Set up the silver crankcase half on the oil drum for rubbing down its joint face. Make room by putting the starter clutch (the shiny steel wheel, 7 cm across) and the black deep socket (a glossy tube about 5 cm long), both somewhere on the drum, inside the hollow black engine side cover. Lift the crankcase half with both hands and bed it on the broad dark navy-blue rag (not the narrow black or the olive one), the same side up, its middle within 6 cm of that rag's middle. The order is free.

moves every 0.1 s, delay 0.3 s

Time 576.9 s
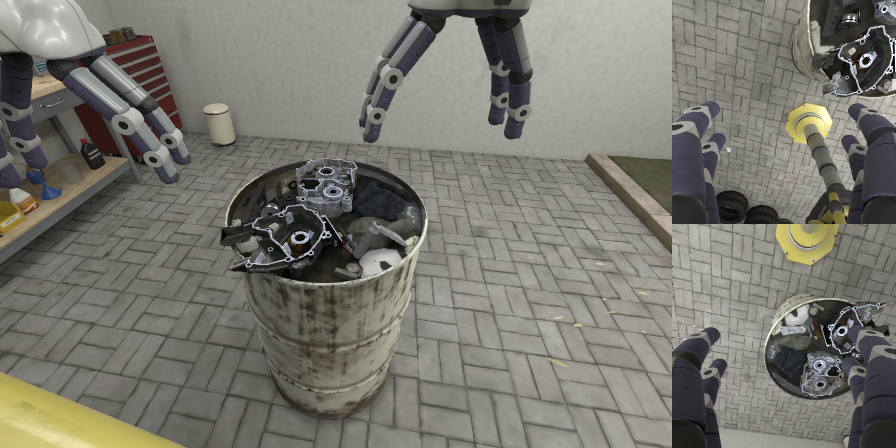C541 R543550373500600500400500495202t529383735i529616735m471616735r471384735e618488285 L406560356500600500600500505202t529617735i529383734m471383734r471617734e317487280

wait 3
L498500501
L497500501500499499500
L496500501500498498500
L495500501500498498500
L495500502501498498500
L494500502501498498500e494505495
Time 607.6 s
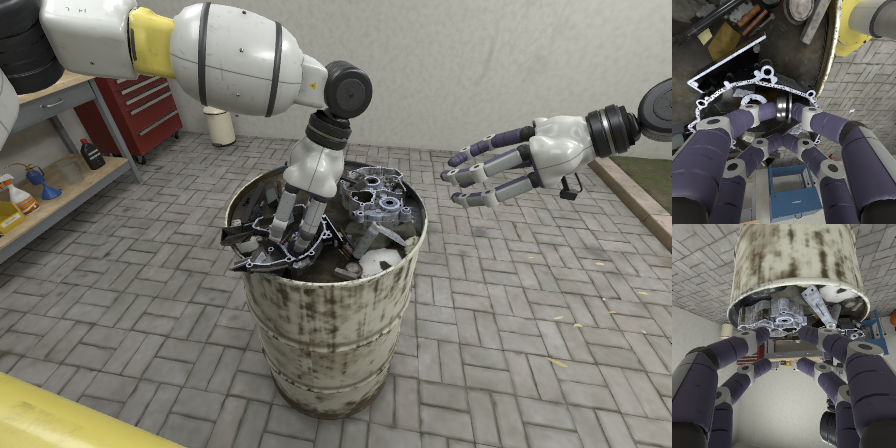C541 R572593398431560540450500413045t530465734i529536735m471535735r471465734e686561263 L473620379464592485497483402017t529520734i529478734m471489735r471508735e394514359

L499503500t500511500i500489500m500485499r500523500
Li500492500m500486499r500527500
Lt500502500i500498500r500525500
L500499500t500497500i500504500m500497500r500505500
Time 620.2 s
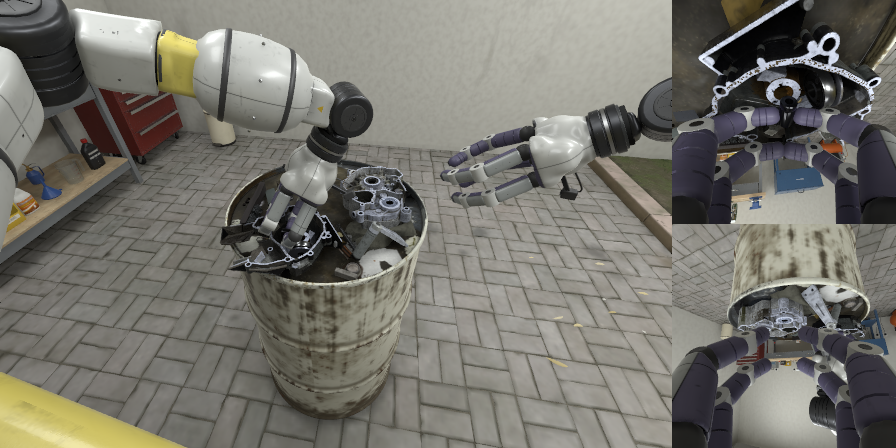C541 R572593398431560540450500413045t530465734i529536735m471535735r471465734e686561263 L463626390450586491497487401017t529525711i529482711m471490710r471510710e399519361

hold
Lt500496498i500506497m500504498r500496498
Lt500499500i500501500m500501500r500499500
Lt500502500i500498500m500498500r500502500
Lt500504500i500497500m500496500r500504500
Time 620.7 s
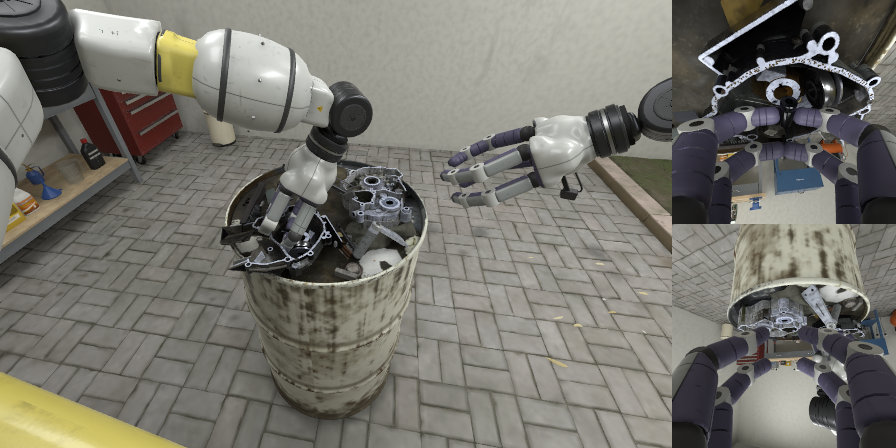C541 R572593398431560540450500413045t530465734i529536735m471535735r471465734e686561262 L463626390450586491497487401017t529525711i529482711m471490710r471510710e399519361

Lt500508500i500492499m500489499r500511499
Lt500508501m500487500r500513500
hold
Lt500499500i500498500m500494501r500506501
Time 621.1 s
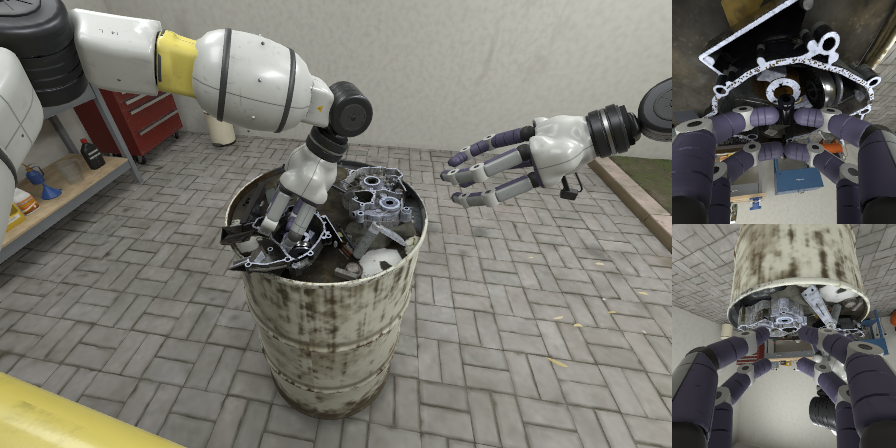C541 R572593398431560540450500413045t530465734i529536735m471535735r471465734e686561262 L463626390450586491497487401026t529529711i529478711m471485710r471516710e399519361

Lt500505502i500500499m500499500r500501500
L500501500t500503501i500504498m500504498r500496498
Lt500501500i500507497m500508497r500492497
Lt500499500
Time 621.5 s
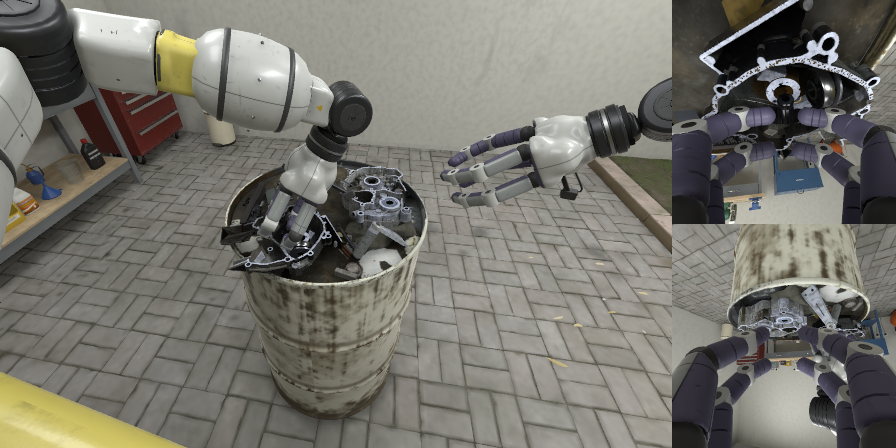C541 R572593398431560540450500413045t530465734i529536735m471535735r471465734e686561263 L463626390450586490497487401031t529532711i529475710m471474710r471526710e399519361

L500498499i500504498
L500489500t500494500i500493503m500493503r500507503
L501477500t500493499i500492503
L502466499501500500500t500496499i500493503
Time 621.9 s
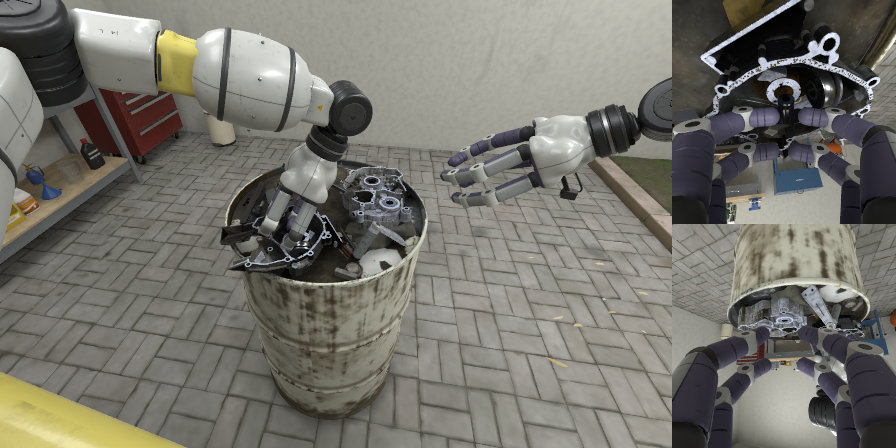C541 R572593398431560540450500413045t530465734i529536735m471535735r471465734e686561263 L463626390450586490497487401025t529532711i529482707m471482707r471518707e399519361

L507461498t500507500i500489501m500489501r500511501e503480492
L517457496t500513507i500483512m500482512r500517512e517472489
L528456494t500514512i500485512m500485512r500515512e531465485
L533459493e534470486
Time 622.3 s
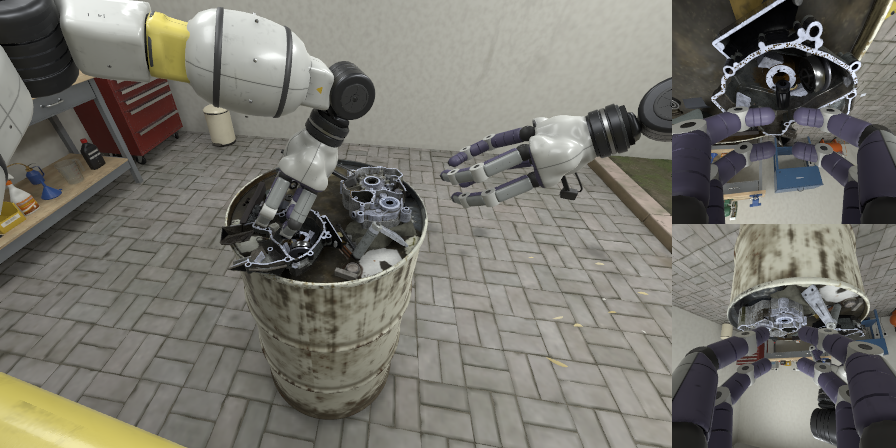C541 R572593398431560540450500413045t530465734i529536735m471535735r471465734e687561263 L465613390450586491497488401030t529528710i529472710m471472711r471528711e398513359

L529465494t500504505e530481490
L522473495e522489494
L514484496
R500500500 L507492499t500501500
